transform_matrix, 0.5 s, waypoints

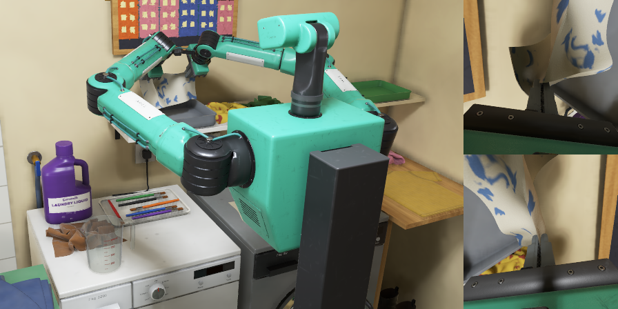R 864 -67 492, 75 1 -66, 66 0 75, 3. L 866 102 496, 76 1 -66, -66 2 -76, 3. Base. Camera -952 776 991, 80 -46 -38, -48 -88 5
right matrix: -0.008 0.661 0.750 0.864 1.000 0.001 0.009 -0.067 0.005 0.750 -0.661 0.492; gripper: 0.003
left matrix: -0.007 -0.655 0.756 0.866 -1.000 0.017 0.006 0.102 -0.016 -0.755 -0.655 0.496; gripper: 0.003
base: 0.000 0.000 0.000

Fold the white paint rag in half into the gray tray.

right matrix: -0.009 0.620 0.785 0.924 1.000 -0.004 0.015 -0.062 0.012 0.785 -0.619 0.456; gripper: 0.000
left matrix: -0.010 -0.614 0.789 0.925 -1.000 0.017 0.000 0.108 -0.013 -0.789 -0.614 0.461; gripper: 0.000
